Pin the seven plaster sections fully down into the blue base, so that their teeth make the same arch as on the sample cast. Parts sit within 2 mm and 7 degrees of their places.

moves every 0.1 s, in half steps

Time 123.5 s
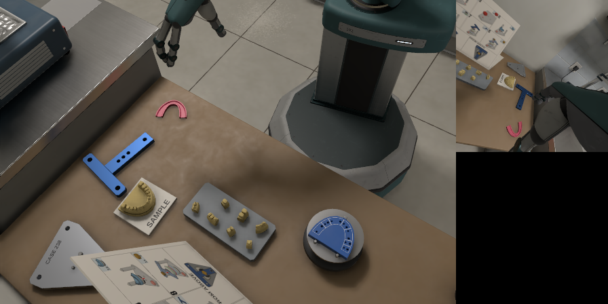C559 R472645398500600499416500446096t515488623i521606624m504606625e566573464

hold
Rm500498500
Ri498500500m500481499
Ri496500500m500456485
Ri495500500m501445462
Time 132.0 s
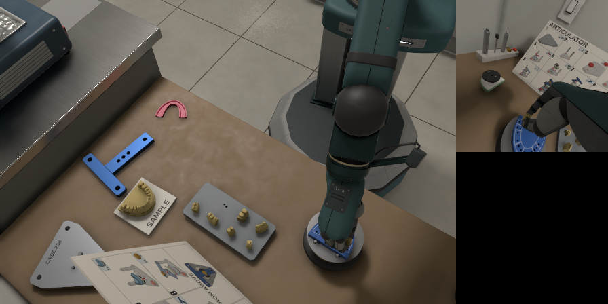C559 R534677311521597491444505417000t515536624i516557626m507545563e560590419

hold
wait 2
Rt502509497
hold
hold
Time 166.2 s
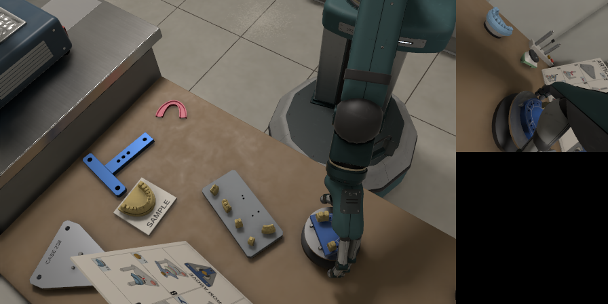C559 R530691318475597499504500400096t515476617i521617617m504617619e560591418

R500502500500490507500
hold
R500500500500500500500
hold
Rm500499501
Rt500505502i500496503m500495503
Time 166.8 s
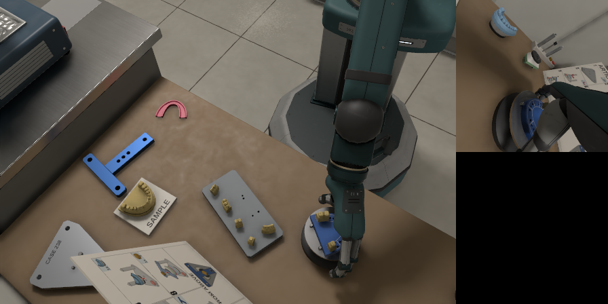C559 R530692318471596498508500400096t515477617i521617617m504617619e560591418

Rm500495503
Ri500495503m500494503
Rt500502501i500494503m500495503
Ri500495503m500495503
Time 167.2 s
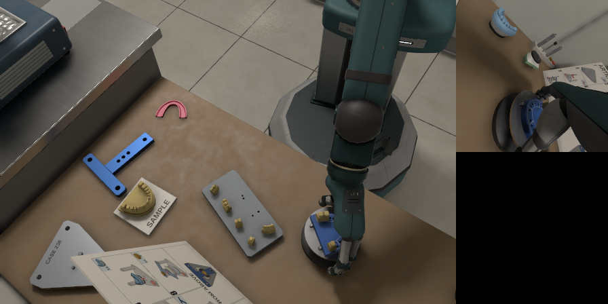C559 R530692318471596498508500400096t515481619i521611621m504611623e560591418

Rt501500500i500496502m500495502
Rt500496498i500495502m500495501
Rt500496498i500495502m500495501
Ri500498501m500494500
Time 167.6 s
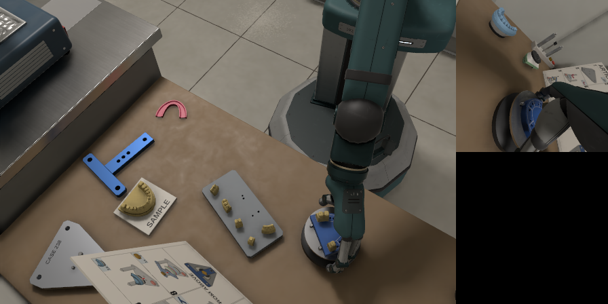C559 R530691318471596498508500400096t515480619i521607623m504605625e560591418

Ri500502499m500494500
Rm500495500
Rm500494500
Rm500494500
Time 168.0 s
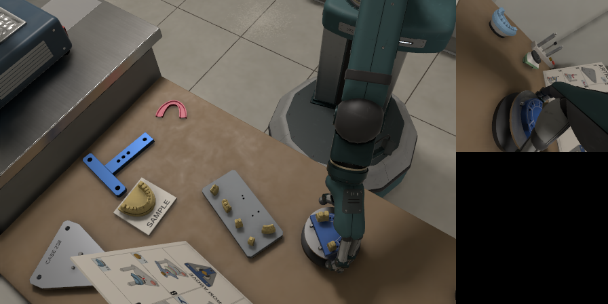C559 R530692318472596498508500400096t515478618i521608623m505597625e560591418

Ri500501500m500495500
Rt500501500m500499500
Rt500509503i500495501m500497500
Rt500520506i500487503m500493500
Rt501531506i500480504m500488500
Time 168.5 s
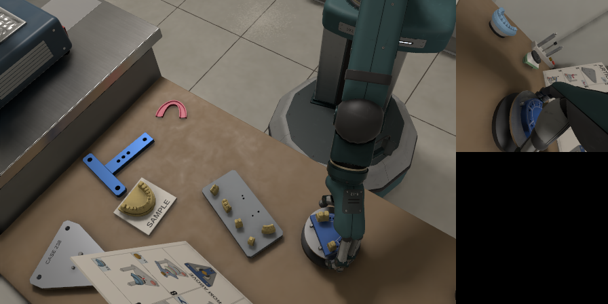C559 R530692318471596498508500400096t515487621i521604624m505593625e560591418

Rt501528504i500482503
Rt501529503i499478504m500484498
R498498501499502498500t500530503i500478505
R498498501501508494500
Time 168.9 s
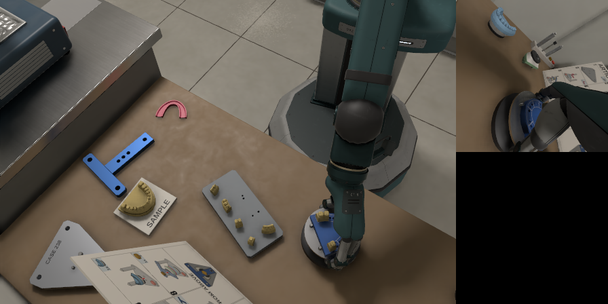C559 R530691318473596498507500400092t515490623i521603625m505591625e560591418

R496498501499516488500i500477504m499486499
R492498503499524481500
R490498503499530478500
R490498503497532478500t508533503i498477504
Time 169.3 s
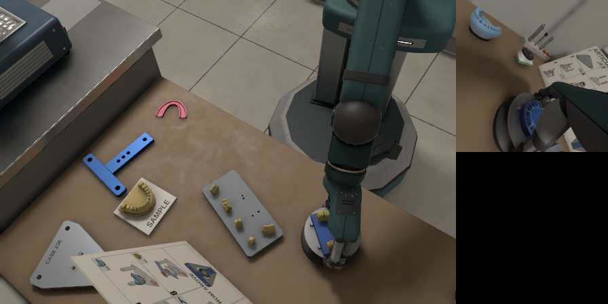C559 R531691318486599502489500401092t508489622i523602625m505591626e559592418

R488498504495532479500t511533503m499486498
R488498504495534479500
R488500504494530482500t513533503i497476504
R488500504494522487500
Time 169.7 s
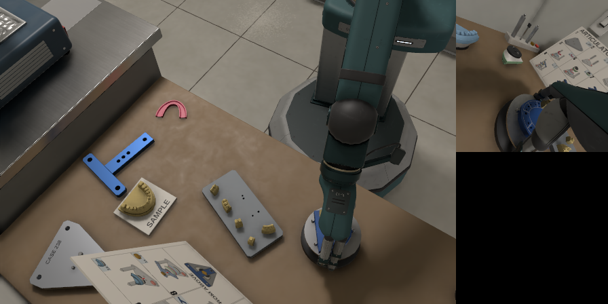C559 R531691318500600501471501404093t511489623i522603625m505591625e559592418

R488500504495514493500
hold
hold
hold
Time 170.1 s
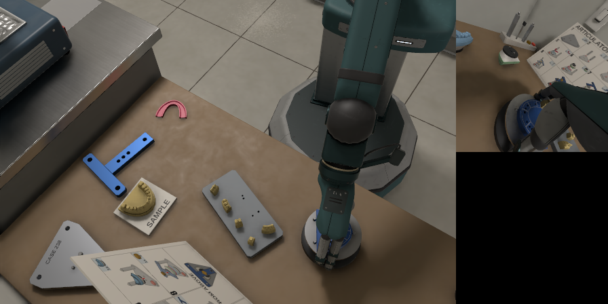C559 R531691318503600500466501406092t516489623i521603625m504590625e558592418

hold
hold
Rt502532503i498476504m500488499
hold
